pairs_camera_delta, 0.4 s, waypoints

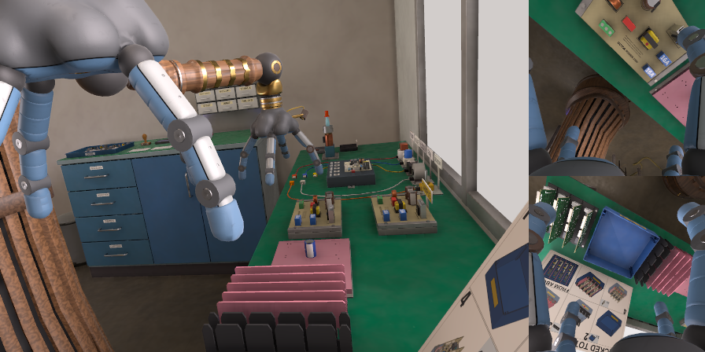R -122 26 318, 13 96 25, 48 -28 83, 195, tips 0 -110 179, 109 0 179, 0 109 179, -109 0 179. L 43 -12 1089, 13 96 25, 97 -7 -22, 195, tips 0 109 179, 144 0 159, 0 -110 178, -146 0 157. Base. Camera 428, -13 -96 -25

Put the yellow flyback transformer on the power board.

done
